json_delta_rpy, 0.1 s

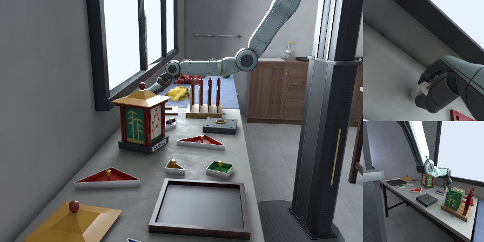R 721 -162 51, -1 0 -100, 97 -26 -1, 28, tips 20 33 148, 31 79 150, 8 80 149, -13 48 73. Base. Camera 776 1407 515, -13 -94 -30, -99 14 0

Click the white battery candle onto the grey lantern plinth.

{"arm": {"position": {"x": 0.1, "y": 0.0, "z": 6.2}, "grip": 0.11}}
